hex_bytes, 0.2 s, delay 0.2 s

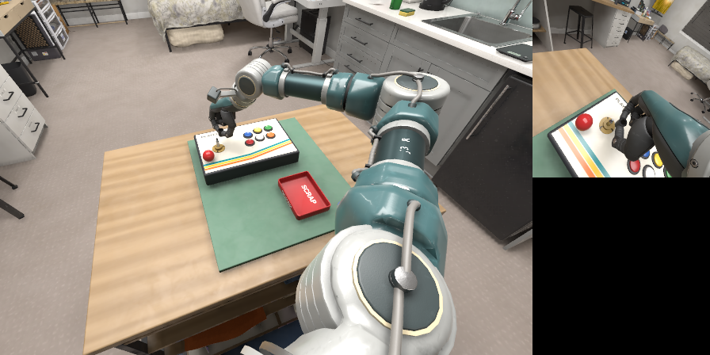R -134 442 580, -13 98 -12, -70 0 72, 4, tips 18 32 107, 18 59 109, 6 43 67, -9 40 59, -21 40 54. Head -56 47. Camera 557, 0 74 68, 100 0 0

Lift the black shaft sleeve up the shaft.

7A57E18E0800800800FE98008008008008008008008008008008008007FA80F7F8800800
